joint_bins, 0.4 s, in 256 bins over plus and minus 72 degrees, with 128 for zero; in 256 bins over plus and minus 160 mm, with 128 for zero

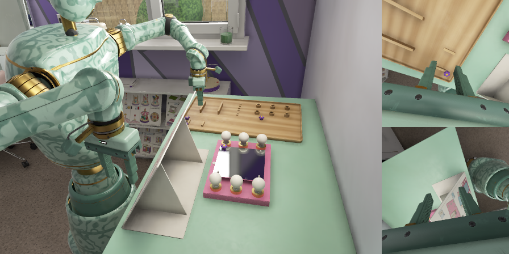R joints 142 78 -117 120 -116 120 100, 395 -373 281, 0 1 -100, -98 18 0, 53. L joints 106 64 -110 120 -122 90 38, 429 294 123, 2 -1 -100, 16 -99 2, 36. Torso joints 274. Base. Camera 685 -790 700, -23 81 -54, 97 23 -7

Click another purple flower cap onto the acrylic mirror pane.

128 128 128 128 128 128 128 123 123 144 116 147 114 119 115 84 128 128 128 128
